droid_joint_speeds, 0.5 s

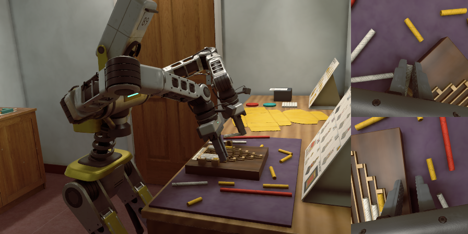R joints 115 25 -116 108 -93 63 74, 469 -65 87, 34 5 -94, 14 -99 0, 21. L joints 115 40 -117 111 -95 80 107, 463 199 93, 27 21 -94, 61 -79 0, 11. Torso joints 363. Base. Camera 775 -1024 457, -42 88 -23, 90 42 -6

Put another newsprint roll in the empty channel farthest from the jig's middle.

[-0.11, 0.23, -0.11, 0.00, -0.13, -0.15, -0.27, 0.80, -0.08, -0.23, 0.10, 0.18, -0.10, -0.27, -0.55, 0.91, 0.002, 0.000, 0.000, 0.000]
